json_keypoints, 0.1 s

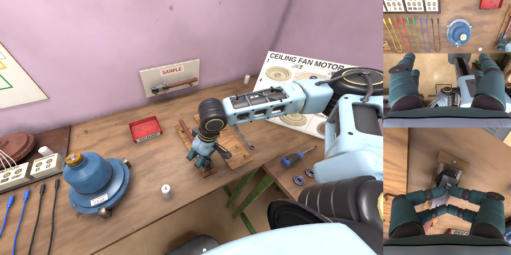R 370 -190 42, 7 4 -100, -39 92 0, 3, tips 19 -9 108, 19 10 108, -19 5 107, -19 -6 107. L 412 241 459, 0 0 -100, 0 -100 0, 112, tips 19 66 131, 19 -66 131, -19 -66 131, -19 66 131. Base. Head -25 47. Camera 125 -34 514, 62 -29 -73, -42 -91 0
{"right": {"points": [360.8, -194.6, 161.6, 374.3, -200.8, 41.9, 365.1, -179.5, 42.1], "thumb": [18.6, -9.5, 108.3], "index": [18.6, 9.9, 108.1], "middle": [-18.6, 5.1, 107.1], "ring": [-18.6, -5.9, 107.3]}, "left": {"points": [412.1, 240.6, 579.2, 411.9, 174.7, 459.3, 411.8, 306.4, 459.2], "thumb": [18.6, 66.1, 131.0], "index": [18.6, -66.1, 131.0], "middle": [-18.6, -66.1, 131.0], "ring": [-18.6, 66.1, 131.0]}, "base": [0.0, 0.0, 0.000], "head": [-0.436, 0.821]}

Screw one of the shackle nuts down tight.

{"right": {"points": [360.9, -200.8, 160.1, 367.6, -213.1, 40.5, 373.9, -194.2, 40.6], "thumb": [18.6, -3.0, 103.8], "index": [18.6, -0.1, 101.1], "middle": [-18.6, -2.8, 101.1], "ring": [-18.6, 2.0, 101.3]}, "left": {"points": [412.1, 240.4, 579.2, 412.0, 174.5, 459.3, 412.0, 306.2, 459.2]}}
